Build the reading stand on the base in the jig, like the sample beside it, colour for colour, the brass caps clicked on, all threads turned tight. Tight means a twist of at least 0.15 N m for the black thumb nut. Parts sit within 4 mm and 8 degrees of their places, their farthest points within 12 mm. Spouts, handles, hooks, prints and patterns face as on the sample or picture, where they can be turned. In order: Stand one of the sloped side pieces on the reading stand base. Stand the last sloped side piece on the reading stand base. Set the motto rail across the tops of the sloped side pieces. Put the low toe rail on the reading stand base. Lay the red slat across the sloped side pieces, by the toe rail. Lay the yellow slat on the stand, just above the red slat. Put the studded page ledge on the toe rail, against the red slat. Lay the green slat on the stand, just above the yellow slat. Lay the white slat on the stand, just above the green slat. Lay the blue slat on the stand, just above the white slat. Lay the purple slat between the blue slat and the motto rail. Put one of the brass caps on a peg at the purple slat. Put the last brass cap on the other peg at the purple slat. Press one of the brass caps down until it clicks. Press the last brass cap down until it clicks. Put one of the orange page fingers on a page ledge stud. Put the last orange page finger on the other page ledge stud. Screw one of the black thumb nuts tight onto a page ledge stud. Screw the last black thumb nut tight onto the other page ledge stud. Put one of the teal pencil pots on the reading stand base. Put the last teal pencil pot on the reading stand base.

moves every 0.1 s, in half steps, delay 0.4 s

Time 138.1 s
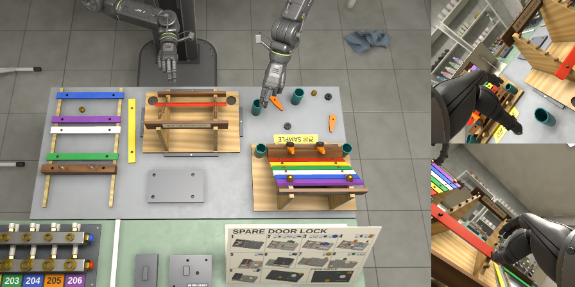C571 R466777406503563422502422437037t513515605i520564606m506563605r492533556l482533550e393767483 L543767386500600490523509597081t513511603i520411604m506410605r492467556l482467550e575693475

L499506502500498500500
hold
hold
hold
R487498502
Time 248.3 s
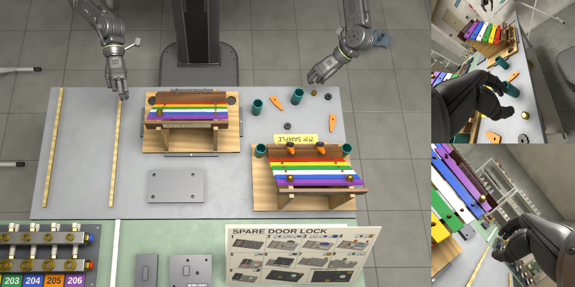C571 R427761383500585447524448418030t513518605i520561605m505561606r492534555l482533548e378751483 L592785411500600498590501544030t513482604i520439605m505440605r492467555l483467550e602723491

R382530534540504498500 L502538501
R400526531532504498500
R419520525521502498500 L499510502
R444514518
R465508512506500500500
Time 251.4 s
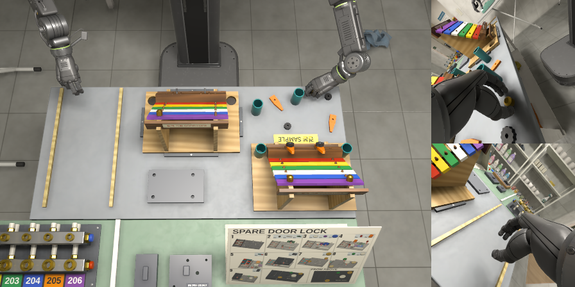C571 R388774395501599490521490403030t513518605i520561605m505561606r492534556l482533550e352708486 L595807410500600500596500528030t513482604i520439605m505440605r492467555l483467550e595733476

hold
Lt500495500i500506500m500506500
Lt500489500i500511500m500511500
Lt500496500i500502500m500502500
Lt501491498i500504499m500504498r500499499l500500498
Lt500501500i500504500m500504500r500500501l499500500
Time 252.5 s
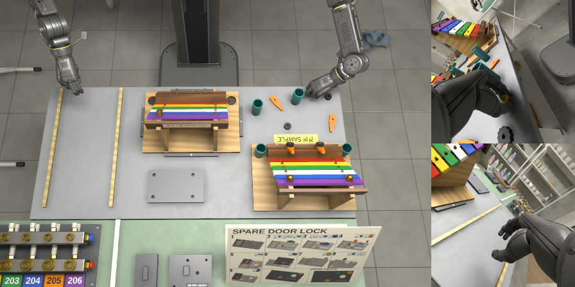C571 R388774395501599490521490403030t513518605i520561605m505561606r492534556l482533550e352708486 L595809410500600500596500528014t513475604i520449606m506448605r492466555l482467550e594734475

Lt501487496i499507498m500507497r500500498
Lr500500498l500500498
Lr500500498l500500498
hold
Lr500500498l500500498
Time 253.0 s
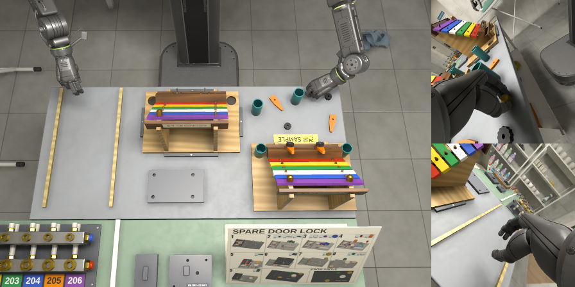C571 R388774395501599490521490403030t513518605i520561605m505561606r492534556l482533550e352708486 L595809410500600500596500528011t513472603i520449605m505448605r492466552l483466547e594734475

L501498503
hold
L501496503r500499499l500499499
L499494502
L499490502
L499486502
L499472502i498507498r499499499
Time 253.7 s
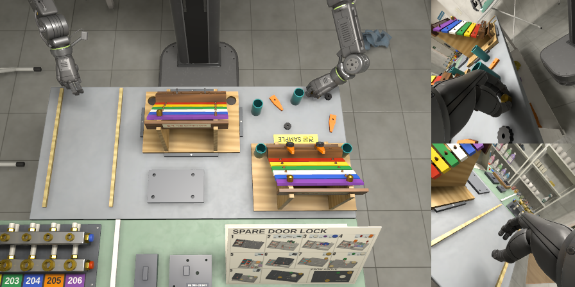C571 R388774395501599490521490403030t513518605i520561605m505561606r492534556l482533550e352708486 L595809410500600500596500528011t513472604i520449605m505448605r492466549l482466544e594734475

L499452502
L496428499498500499500
L486404491496496501500
L470392482490490499500
L448392471483480501500
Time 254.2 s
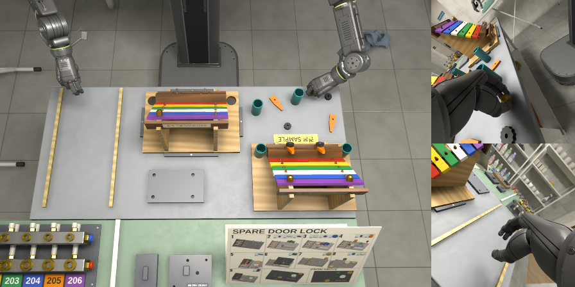C571 R388774395501599490521490403030t513518605i520561605m505561606r492534556l482533550e352708486 L595805410500600500596500528011t513472604i520449605m505448605r491465547l482465543e596732477

L426400462476472503500e533438540
L411412457471466506500e527442534
L401422456468464509500
L394430456468462509500
L392438457467462511500
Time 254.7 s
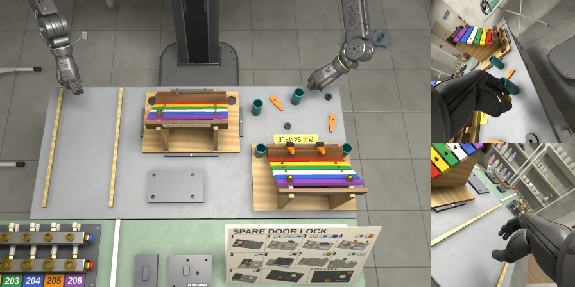C571 R388774395500599490521490403030t513518605i520561605m505561606r492534556l482533550e352708486 L590788406501600494594501534011t513472604i520449605m505448605r491465547l482465543e601723483

L387442458467462513500
L385446459464464514500
R499498502 L380448460463466518500
L378450461462468520500e458608506
L377450459462466521500e426656508
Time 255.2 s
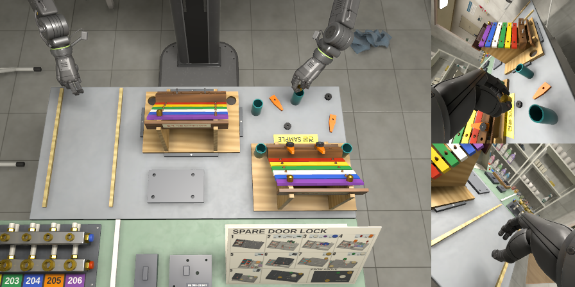C571 R388774395500599490521490403030t513518605i520561605m505561606r492534556l482533550e352708486 L569773396502596473581514557011t513472604i520449605m505449605r491465547l482465543e606713488

L380452460464464522500e393682506
L385456459464464522500e366682500
L386458462466464523500
L384462461466466523500
L382464463466468523500
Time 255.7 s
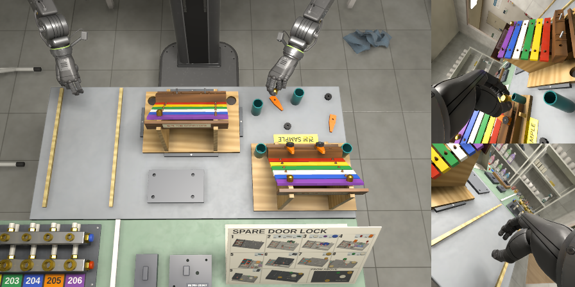C571 R388774395500599490521490403030t513518605i520561605m505561606r492534556l482533550e352708486 L545764387500588452564537567011t513472604i520449605m505449605r491465547l482465543e597732488

L379468464467468525500
L381470464469472524500t500487496e299576493
L386474464472476521500e326548487
L396480465478484516500e369524477
L416488467484490512500e415510471
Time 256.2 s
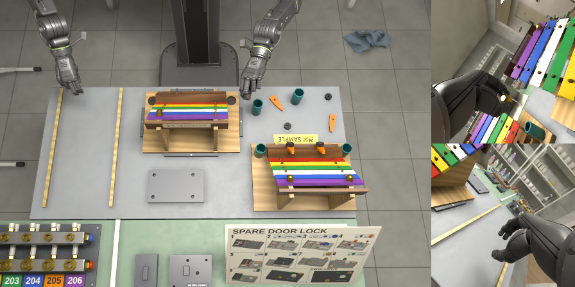C571 R388774395501599490521490403030t513518605i520561605m505561606r492534556l482533550e352708486 L523756378500575433541560568011t513472604i520449605m505449605r491465547l482465543e564762486

L441496473e453502470
L469502480e484498476
L487504488e499496483
Le506498489
hold
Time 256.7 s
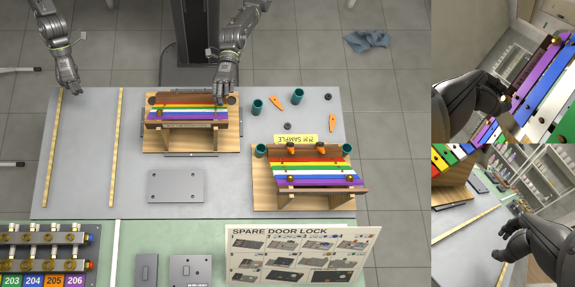C571 R388774395501599490521490403030t513518605i520561605m505561606r492534556l482533550e352708486 L504753371501565424527573563011t513472604i520449605m505449605r491465547l482465543e540768484

hold
hold
hold
hold
L503500503
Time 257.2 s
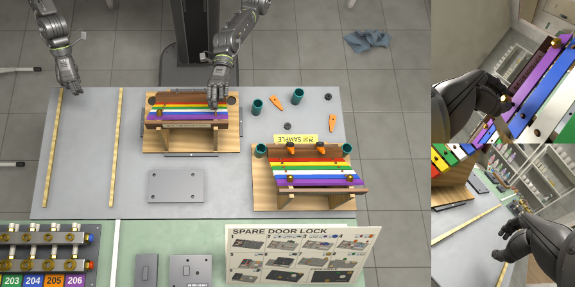C571 R388774395501599490521490403030t513518605i520561605m505561606r492534556l482533550e352708486 L502753369501564423526574562011t513472604i520449605m505449605r491465547l482465543e538767481

L506500502
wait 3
L501498503
hold
hold
L503500503
L503502503497500501500e513498500
L504504501495502503500e519496500
L504506499e522496497
L505506497e519496493
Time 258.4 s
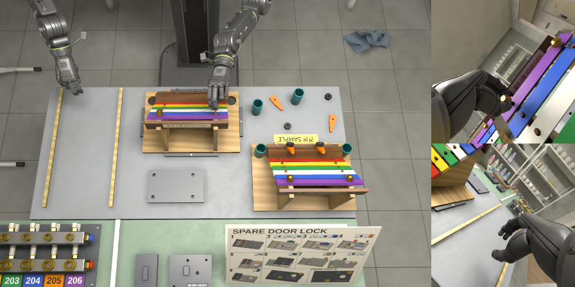C571 R388774395501599490521490403030t513518605i520561605m505561606r492534556l482533550e352708486 L502754369501564423526574562011t513472604i520449605m505449605r491465547l482465543e539767480

L504508495497502501500e516496490
L503510490e512496487
L502510488e511496487
L501508490e506496487
L502508492
